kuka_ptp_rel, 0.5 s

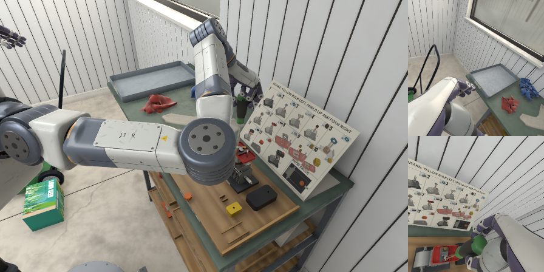R joints -14 90 33 106 57 -107 82, 423 -594 354, 0 0 -100, 22 -98 0, 31, tips 14 24 124, 24 70 125, 6 70 125, -10 42 56, -22 42 51. L joints 47 71 -15 121 80 -73 85, 519 274 436, 25 -73 -64, -91 -41 11, 96, tips 15 12 123, 21 -106 124, 4 -106 125, -13 -107 122, -28 -104 102. Torso joints 788. Camera -219 -630 739, 75 18 -63, 23 -97 0

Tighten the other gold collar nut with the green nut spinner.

R: PTP_REL {A1 4.40, A2 -14.16, A3 12.19, A4 -7.55, A5 18.18, A6 13.28, A7 -70.75}
R: GRIP(36.9)
R: SET_thumb({thumb_x 0.4, thumb_y -1.5, thumb_z 0.0})
R: SET_index({index_x 0.1, index_y 1.2, index_z 0.0})
R: SET_middle({middle_x 0.0, middle_y 0.9, middle_z 0.1})
R: SET_ring({ring_x 0.5, ring_y -1.6, ring_z 6.3})
R: SET_little({little_x 0.5, little_y -3.0, little_z 5.7})
L: PTP_REL {A1 -0.39, A2 0.07, A3 0.05, A4 -0.19, A5 -0.01, A6 0.33, A7 -0.24}
SET_torso({t1 0.9})
